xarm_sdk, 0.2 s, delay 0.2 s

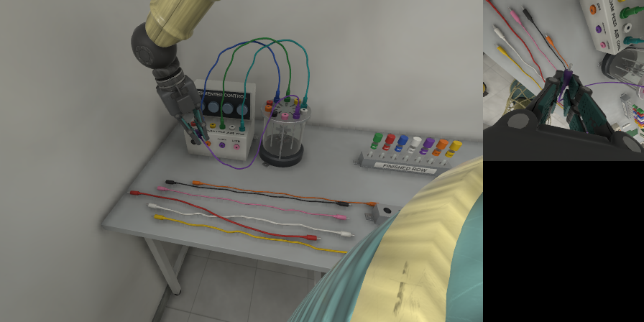R 673 105 243, 0 -26 -97, 22 -94 25, 12. Base. Camera 134 133 602, 73 -20 -66, -27 -96 -1
arm.set_servo_cartesian([673.4, 104.6, 242.9, 165.5, 3.1, 12.5])
arm.set_gripper_position(92)
base.move(0.0, 0.0, 0.0)

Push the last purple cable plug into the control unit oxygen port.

arm.set_servo_cartesian([708.2, 81.7, 286.3, 168.8, 3.1, -4.4])
arm.set_gripper_position(3)
